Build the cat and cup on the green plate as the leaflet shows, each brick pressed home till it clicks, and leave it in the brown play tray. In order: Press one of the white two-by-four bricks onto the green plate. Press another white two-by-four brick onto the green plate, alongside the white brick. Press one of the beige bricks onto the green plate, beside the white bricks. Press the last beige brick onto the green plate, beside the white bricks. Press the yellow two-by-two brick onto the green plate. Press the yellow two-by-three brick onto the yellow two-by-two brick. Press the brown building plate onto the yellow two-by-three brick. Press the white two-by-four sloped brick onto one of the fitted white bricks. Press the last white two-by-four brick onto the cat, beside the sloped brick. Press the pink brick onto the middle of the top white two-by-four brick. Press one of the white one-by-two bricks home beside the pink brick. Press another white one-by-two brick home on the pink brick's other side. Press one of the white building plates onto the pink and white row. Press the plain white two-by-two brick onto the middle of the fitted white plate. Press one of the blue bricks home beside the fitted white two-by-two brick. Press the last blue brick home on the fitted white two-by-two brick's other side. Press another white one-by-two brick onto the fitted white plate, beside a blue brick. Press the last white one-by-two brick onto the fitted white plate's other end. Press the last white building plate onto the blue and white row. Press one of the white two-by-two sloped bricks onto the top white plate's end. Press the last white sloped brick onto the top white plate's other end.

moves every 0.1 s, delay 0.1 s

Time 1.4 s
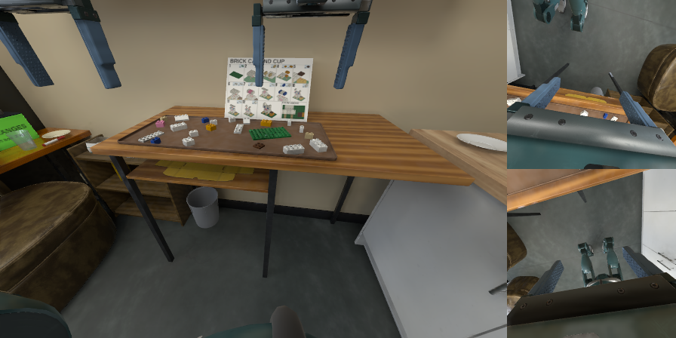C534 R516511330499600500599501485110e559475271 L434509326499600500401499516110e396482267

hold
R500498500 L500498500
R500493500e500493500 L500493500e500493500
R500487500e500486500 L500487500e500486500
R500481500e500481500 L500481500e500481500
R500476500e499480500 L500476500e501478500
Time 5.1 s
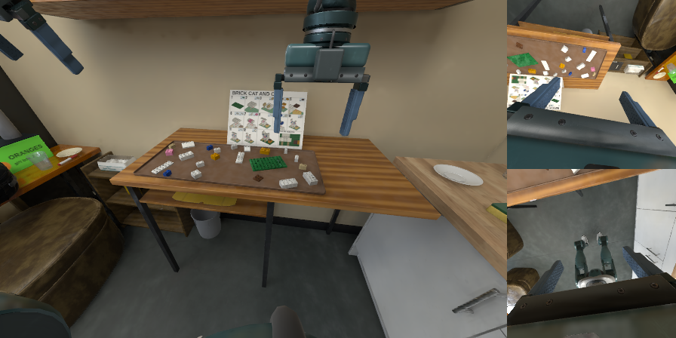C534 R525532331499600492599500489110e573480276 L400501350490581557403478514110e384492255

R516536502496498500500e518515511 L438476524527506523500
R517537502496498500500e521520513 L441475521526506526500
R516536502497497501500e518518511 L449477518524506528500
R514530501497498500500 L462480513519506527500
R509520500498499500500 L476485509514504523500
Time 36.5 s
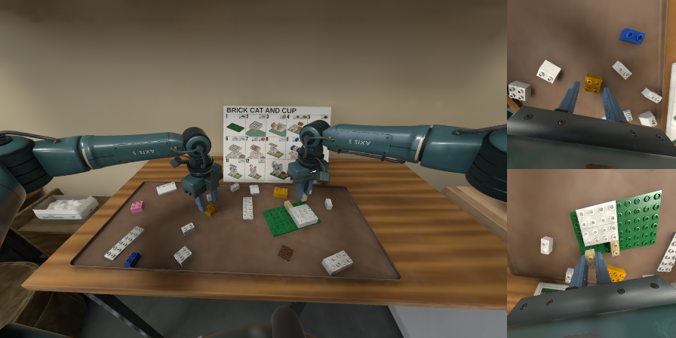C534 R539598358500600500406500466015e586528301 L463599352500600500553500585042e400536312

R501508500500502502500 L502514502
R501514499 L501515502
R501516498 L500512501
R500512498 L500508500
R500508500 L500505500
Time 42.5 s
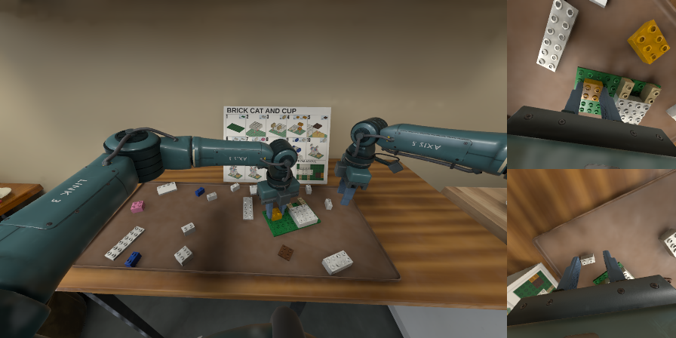C534 R568594353500600500479500402043e607528289 L516605347502600501594498534030e444539326

L500502500
hold
L500501500
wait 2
L500501500500500500510
L500501500500500500509
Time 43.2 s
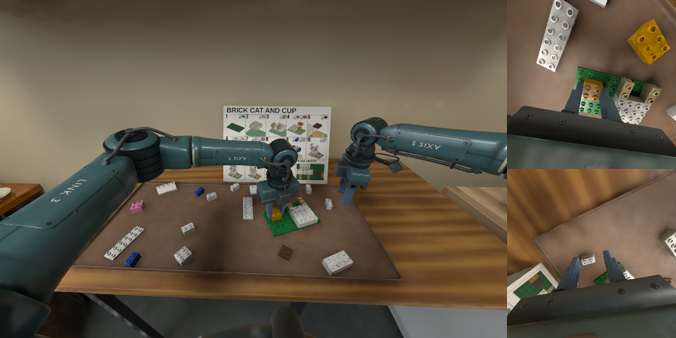C534 R568594353500600500479500402043e606528289 L516604347501600501594498534030e444539326

hold
hold
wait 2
R494499502 L500494500
R485496507 L500485500
R471496513 L493479502
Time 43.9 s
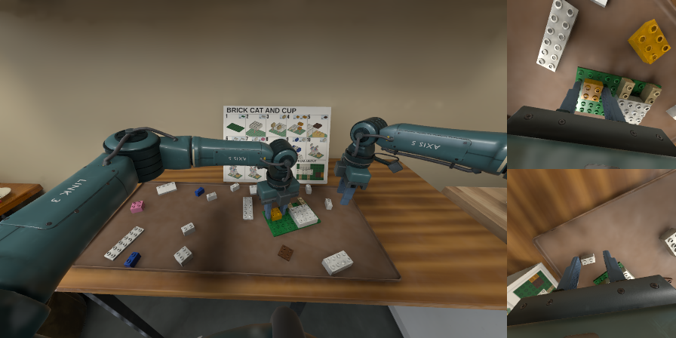C535 R567594353500600500479500402043e606528289 L516604346501600501594499534039e444539325

R459500518 L480480506500499500500
R451504522 L466486511499498500534
R449505523 L453494516499497500500
R448505523 L446499518500496500500
R449505523 L444502517500496501500
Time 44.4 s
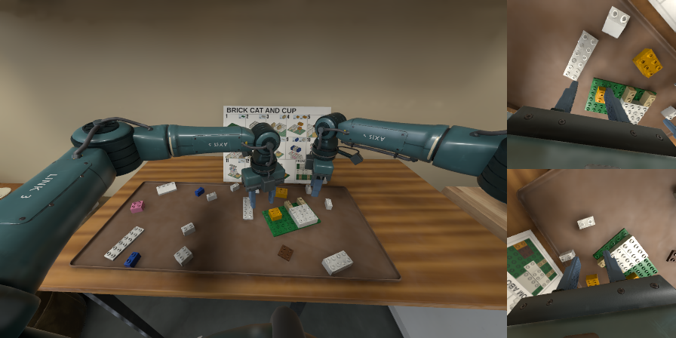C535 R546594363500600500479500402043e587530301 L502596351502600500593498536054e432535324

R457508519 L444502517500497501500
R469510514 L444502518499497500500
R482509509 L445502518499496500500
R490507505 L444502519500496500500
R495504503 L445502518500497501500
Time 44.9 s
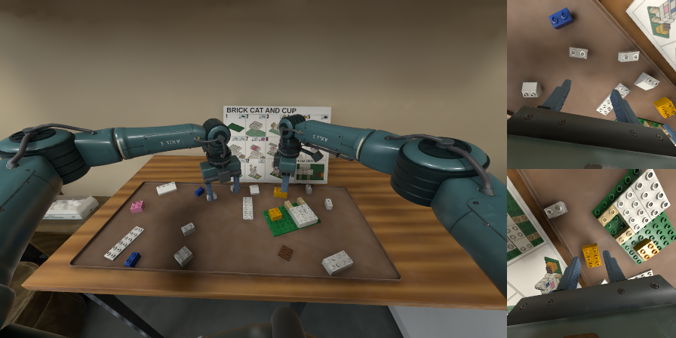C535 R526598371500600500479500402043e564535307 L471597360501600500590499543073e410536317

R498502501 L445502518500497501500e476498485
L445503519500496500500
L445502519500496500500
L444502519500497501500
L444502519500497501500
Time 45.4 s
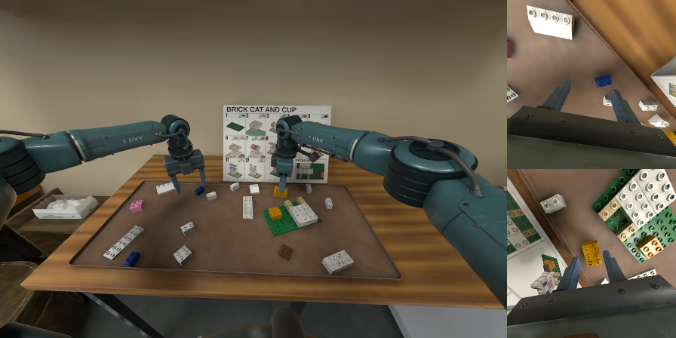C535 R524599372500600500479500402043e563536308 L440597370501600500587499549073e397536309

L451502517500497500500
L464501512500497500500
L477500508
L486500505
L493501502
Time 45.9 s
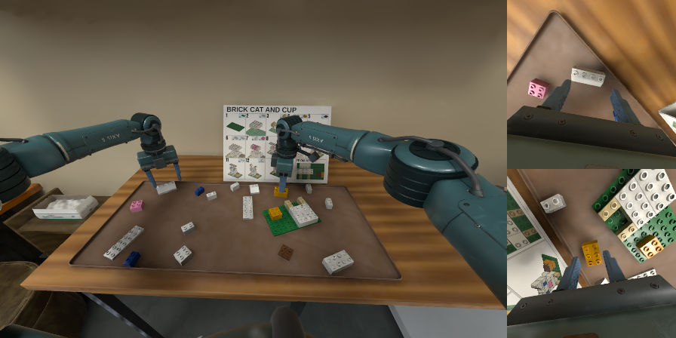C535 R524599372500600500479500402043e563536308 L417598377500600499585500553073e393538307

L497501501
hold
hold
hold
hold
R501507499
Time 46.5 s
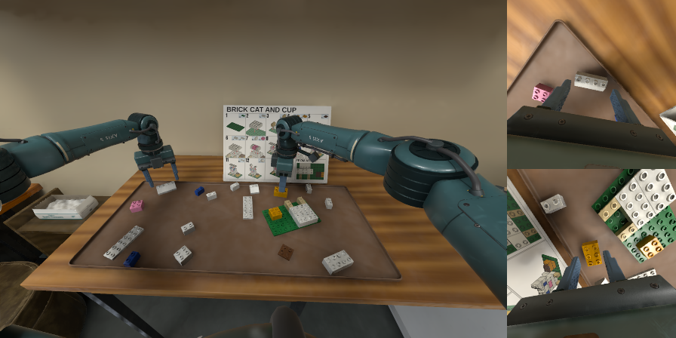C534 R524599372500600500479500402043e563536308 L415598378500600500585500553073e393538307

R501514499
R501518499
R500517500
R500512500
R500505500500500500460
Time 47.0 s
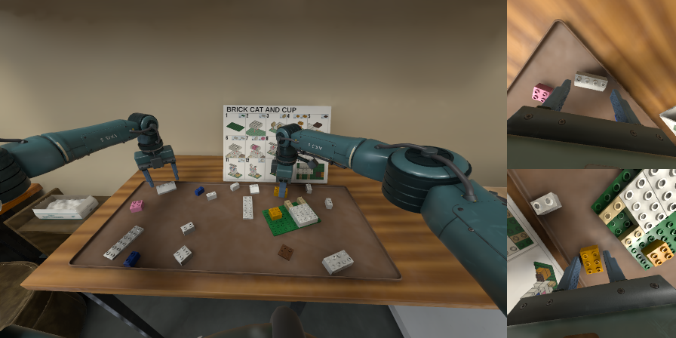C535 R525606372500600500479500402043e563539308 L415598378500600500585500553073e393538307

R500502500500500500460
R500501500500500500463
hold
R500499500 L500500500
R500489500e500490500
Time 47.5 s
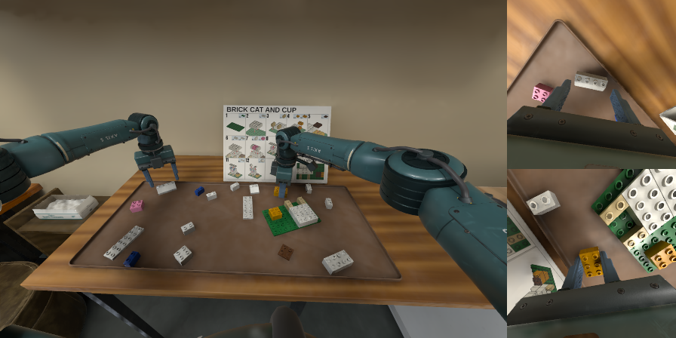C534 R525607372500600500479500402031e563540308 L415598378500600500585500553073e393538307

R499478497500499500500
R495472486500492500500
R490474472500483500500
R484483458500474500500
R481494449499469500500
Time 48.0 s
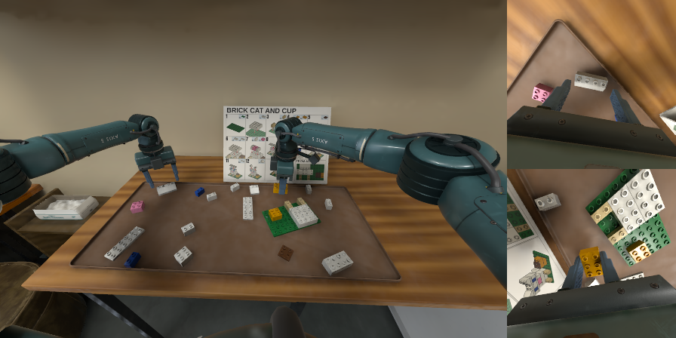C535 R522598366500600501491501400031e569532307 L415599378500600500585500553073e393538307

R484500457499474499500
R488501469499481500500
R493501482499489500500
R496500490500494500500
R499500496500497500500
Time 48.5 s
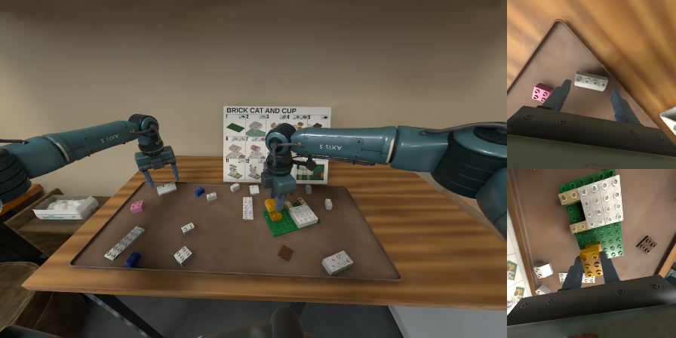C534 R515596346500600500531500405031e576528304 L415599378500600500585500553073e393538307

hold
hold
hold
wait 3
R499504500500501501500
R499508499
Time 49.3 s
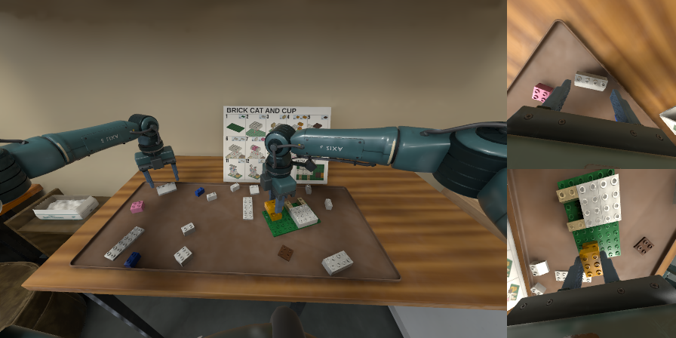C534 R515596345500600500534500406031e577528304 L415599378500600500585500553073e393538307

R499509499501501501500
R499507500
R500506500
R500505500
R500503500
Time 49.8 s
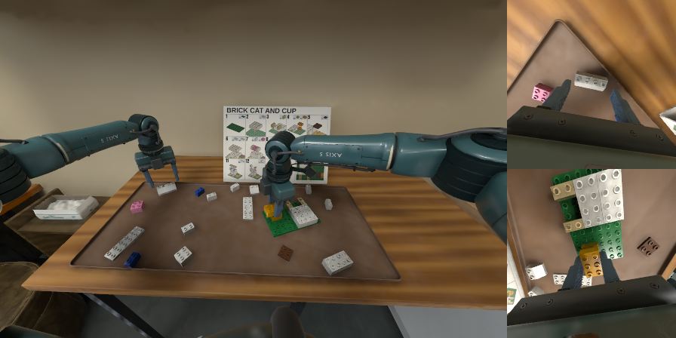C534 R514600345499600501532501405031e577530305 L415599378500600500585500553073e393538307

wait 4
R501501500
R501500499
R501501499
R500502500
R500506500
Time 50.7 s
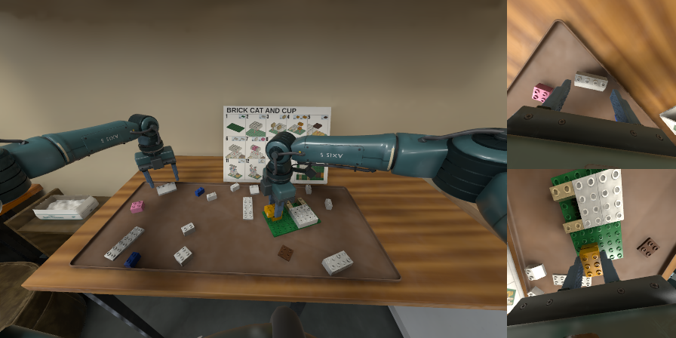C535 R515600345499600501532501405031e578530304 L415599378500600500585500553073e393538307

R499510500
R499510500
hold
R500504500
R500501500
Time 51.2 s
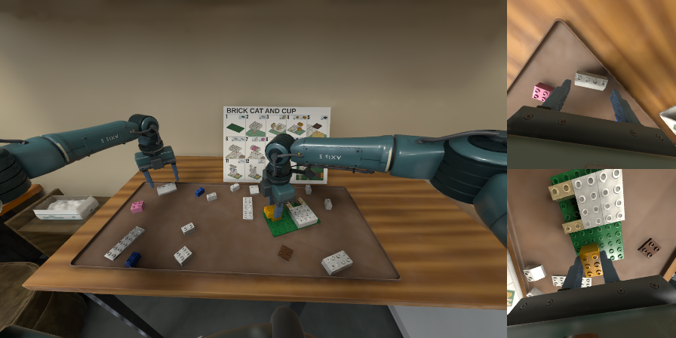C534 R515601345499600501533501405031e577531305 L415599378500600500585500553073e393538307

hold
hold
R499501500500500500510
R499501500500500500509
R500500501
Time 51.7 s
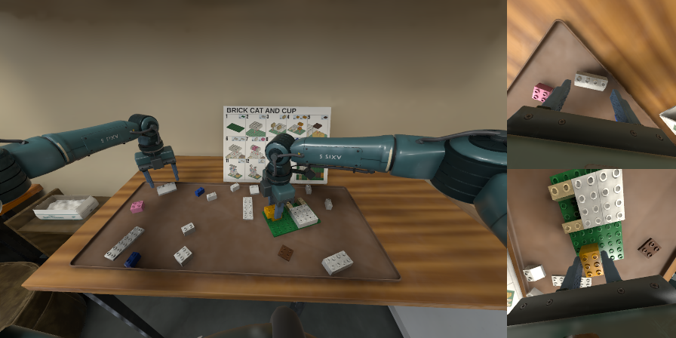C534 R514601345499600501533501405039e577531305 L415599378500600500585500553073e393538307

hold
R500499500
hold
R500498500
R500489500
R500477499
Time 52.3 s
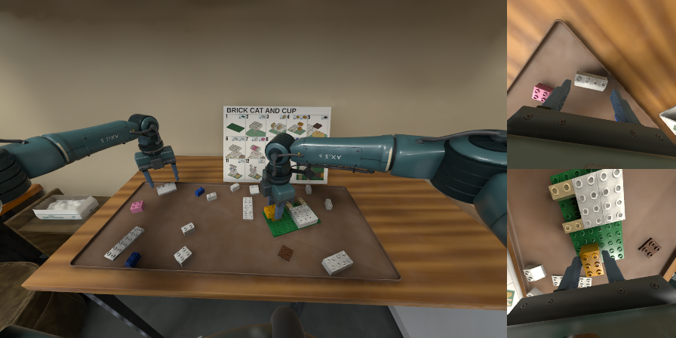C535 R515601345499600501533501405040e577531305 L415599378500600500585500553073e393538307

R501468494500497500500
R502467487499491500503
R505481474499482499500e514486492
R507499463500474499500e518493492
R508515457500469499500e522502492
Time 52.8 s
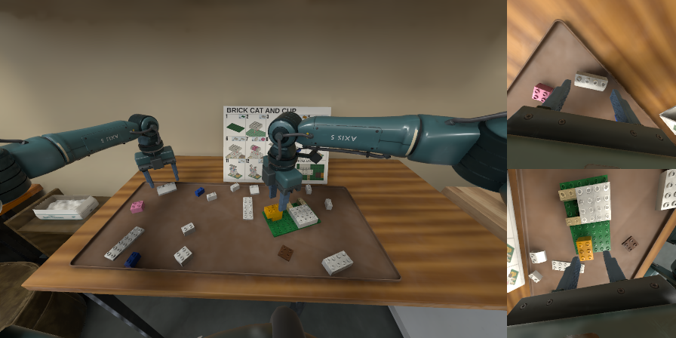C534 R516587339499600501545501411043e581523302 L415599378500600500585500553073e393538307

R508524458499470499500
R506525465499476499500
R504520474499482500500
R503514484499488500500
R502508491499494500500
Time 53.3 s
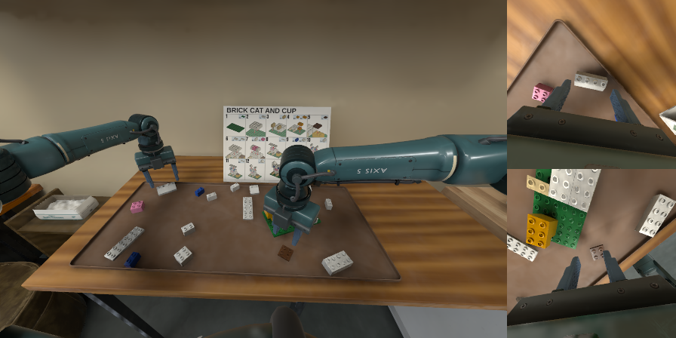C534 R519597319500600501582500442043e590527299 L415599378500600500585500553073e393538307

R501504497500498500500
R500501499
hold
hold
hold
R500507498
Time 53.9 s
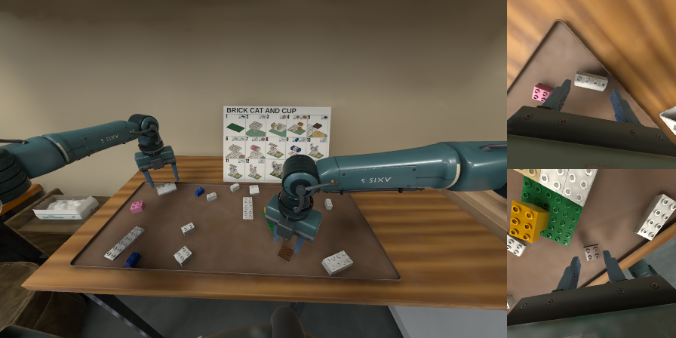C534 R520600317500600500585500447043e591528299 L415599378500600500585500553073e393538307

R499515496
R499519497
R500518500
R501512500
R501506500500500500460
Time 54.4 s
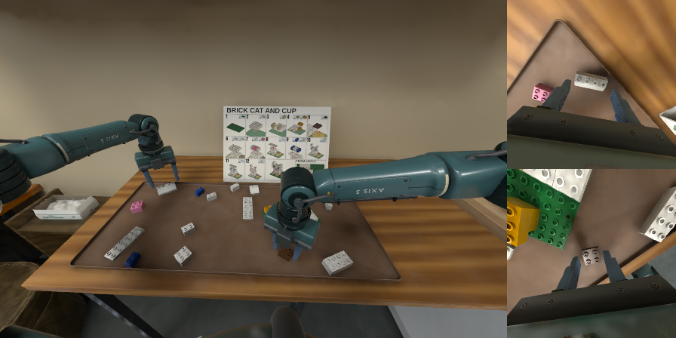C534 R519607315500600500585500447043e590532300 L415599378500600500585500553073e393538307

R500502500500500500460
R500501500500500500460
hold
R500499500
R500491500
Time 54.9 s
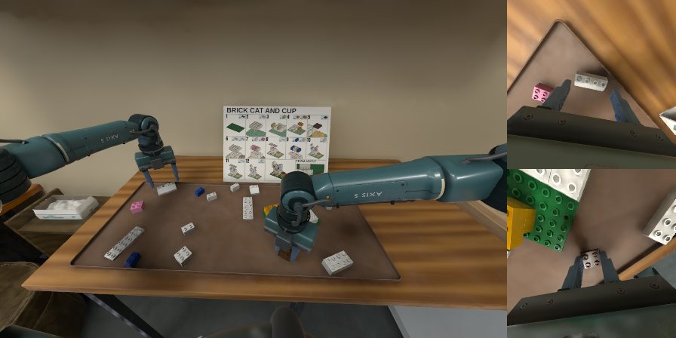C534 R520608315500600500585500447031e590533300 L415599378500600500585500553073e393538307

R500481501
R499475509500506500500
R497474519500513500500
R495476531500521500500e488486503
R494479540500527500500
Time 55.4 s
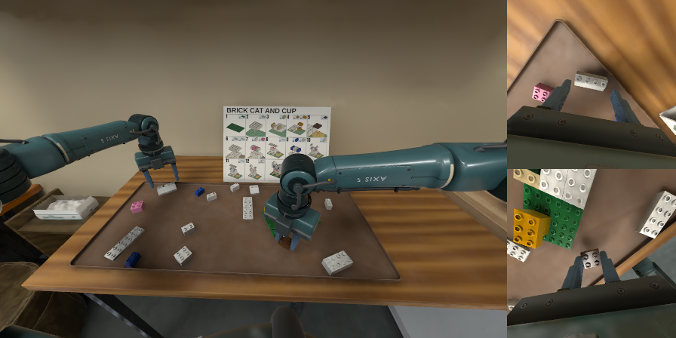C534 R519599320500600500579500439032e590528300 L415599378500600500585500553073e393538307

R494485544500529500500 L500500500
R494491543501528500500
R495497533501522500500
R496500523501516500500
R498501514501509500500
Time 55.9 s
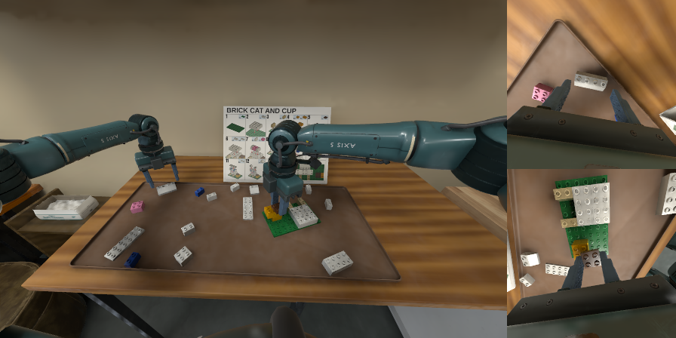C535 R516592341500600500542499409031e580526303 L415599378500600500585500553073e393538307

R499500508500505500500
hold
hold
hold
hold
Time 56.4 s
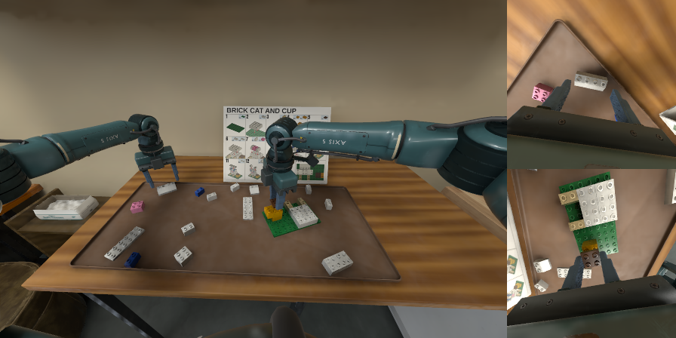C534 R515592345500600500533500405031e577526304 L415599378500600500585500553073e393538307

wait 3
R500504500501500501500 L499507500
R500508501 L498515500
R500509501 L498518500
R500508500 L499516500
R500507500 L500511499
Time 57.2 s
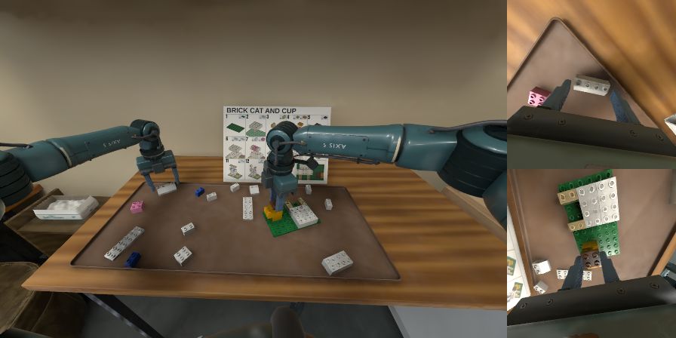C535 R515594345499600500533501406031e578528304 L415604378500600500585500553073e393540307

R500505500 L500505500
R500503500
hold
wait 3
R500506500 L500500500500500500460
R500510500 L500500500500500500460
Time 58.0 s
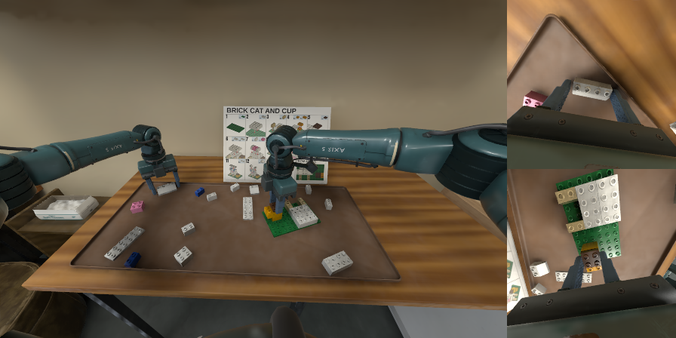C534 R515596345499600501533501405031e578529304 L415607378500600500585500553073e393541307

R500510500 L500500500500500500460
L500501501500500500490
R500505500 L500501501500500500490
R500502500 L500501501500500500490
R500501500
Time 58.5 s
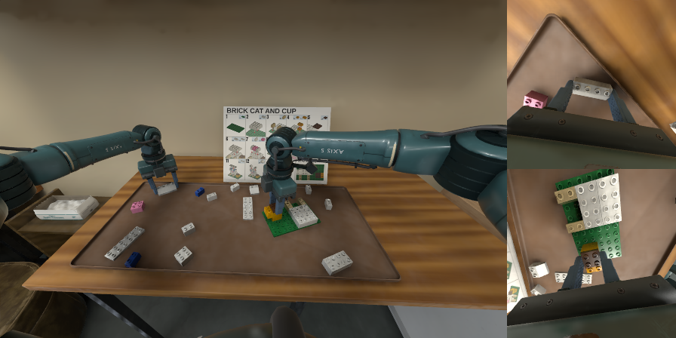C534 R515597345500600501533501405031e578529305 L415607378500600500585500553062e393541307

hold
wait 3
R500501500500500500510 L500489500
R500501500500500500509 L503478499
L515475495500501500500
R500498500 L530479490500502500500
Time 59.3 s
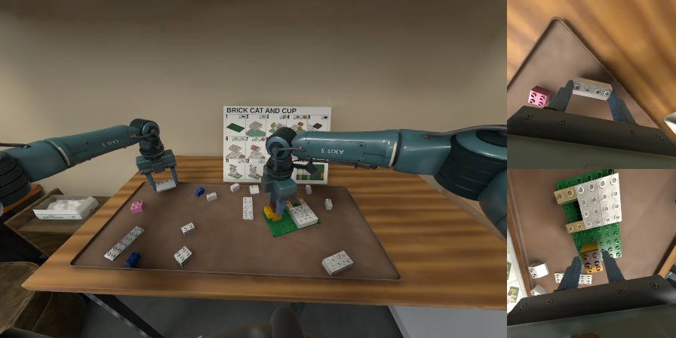C535 R515598345500600501533501405040e578529304 L416601377500600500585500553062e393540306

R500489500 L547485486500503500500
R502480498500498500500 L558491482500503500500
R508480492500490500500 L563493480500503500500e516492512
R515486485500480500535 L563494480500503500500
R521492479500473500500 L563494480499503500500
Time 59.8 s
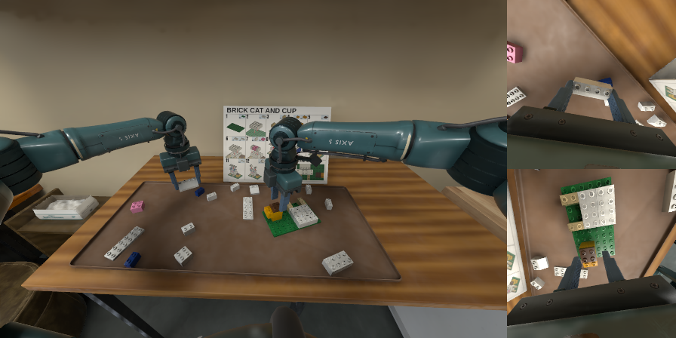C534 R518590343499600501542501409040e580526303 L444594369500600501588500548062e397536310

R525498475499468500500e531496486 L563494480499504500500
R526503474499466499500 L563493480500504500500
R525506474499466499500 L563493481500503500500
R525509474499466499500 L563494481500503500500
R526511474499466500500 L563494481500503500500
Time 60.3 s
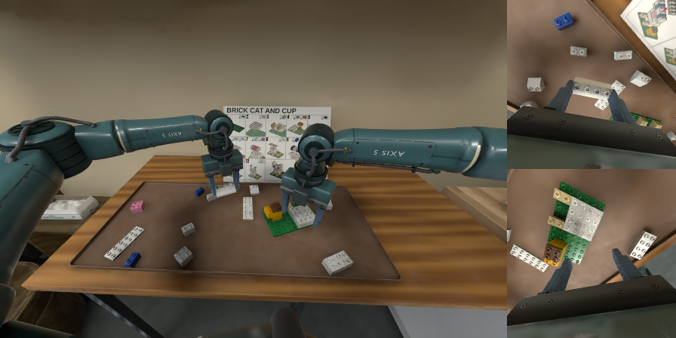C534 R531591329500600500586501450075e596525296 L479591359500600500590500543062e413533319

R526511474499467500500 L562494481500503500500
R525511474499466499500 L563495481501504499500
R525511474499466499500e524504479 L563498481501504499500
R524511475500468499500e524503477 L563500482500503500500
R520509480500474500500 L563504482500503500500
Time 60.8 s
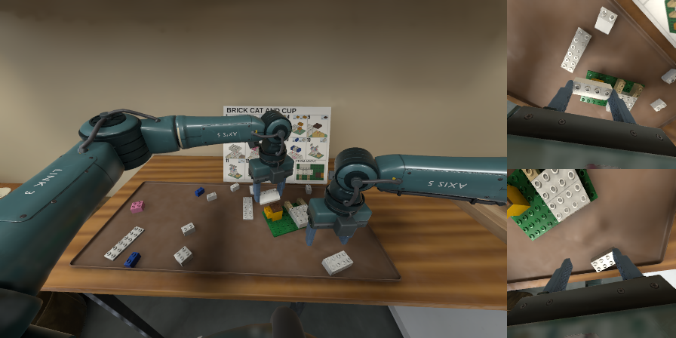C535 R544597315500600500599500510075e611529285 L513589349500600500593500536062e440531325

R514506487499481500500 L559509482501503499500
R508504492499489500500 L543514487501502499500
R504503496500494499500 L526515493500502499500
R502502498 L515512496
L508507498
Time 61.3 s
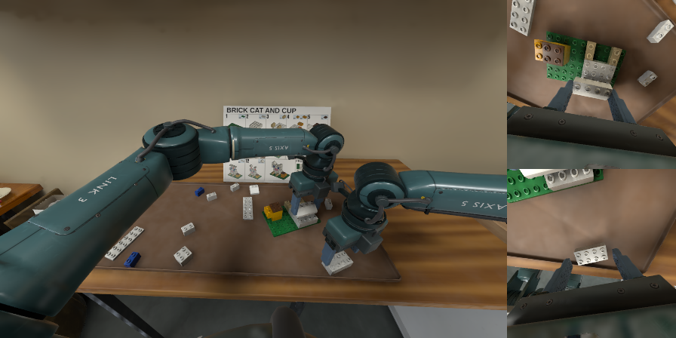C534 R550599310500600501593499536075e617531278 L537594342500600500595500532062e464535322

hold
hold
hold
L500500500
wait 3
R500508499500500500497 L500504501500499500500
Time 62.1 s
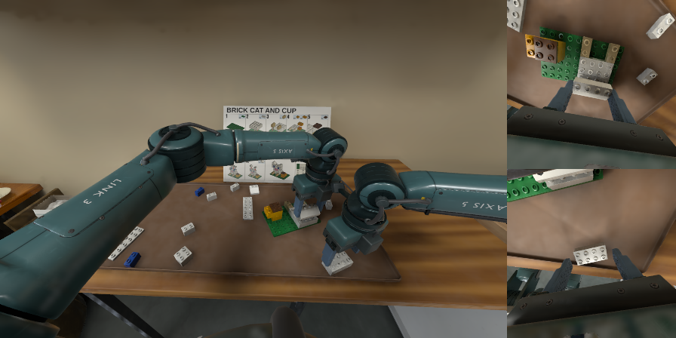C534 R550599310501600500593499536075e617531278 L539595341500600500595500532062e466536322

R500515498 L501507501500498499500
R500517498 L501508500
R500514499 L500507500
R500510500 L500506500
R500506500 L500505501
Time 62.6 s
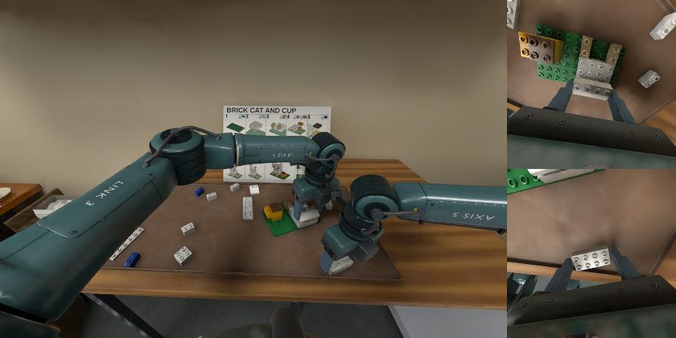C535 R550606309500600500593499536072e617534279 L539599341501600500594499534062e466537322

hold
hold
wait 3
R500500501500500501460 L500502501
R500500501500500501460 L499501501
R501500500500500500460
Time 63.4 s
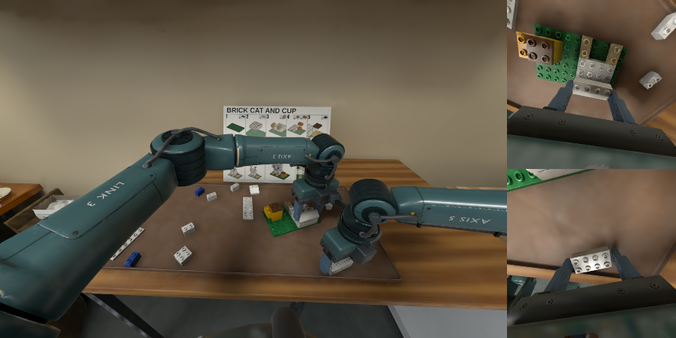C534 R550607309500600500593500536072e617535279 L539599342501600500594499534062e467538322

R500500500500500500460 L500502501
R500500500500500500490 L500505500
R500500500500500500490 L500509500
R500501501499500500490 L500513500
R500501501 L501516500
